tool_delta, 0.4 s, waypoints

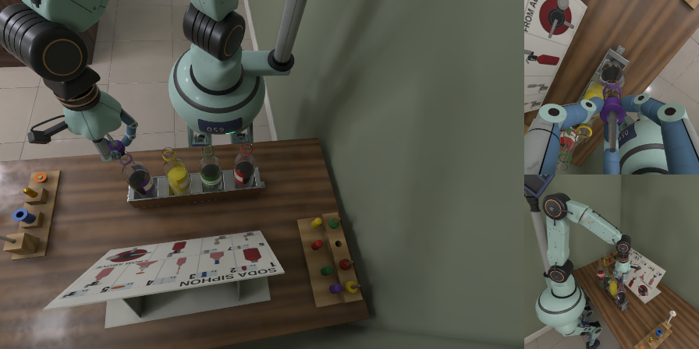R -260 522 312, -1 100 0, -21 0 98, 23, tips 0 -18 146, 18 10 145, -17 9 144. Base. Camera 811, 9 89 44, 99 -10 0

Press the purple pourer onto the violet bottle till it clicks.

R500500516500500500486t501514493i485488491m512491493 B500500500
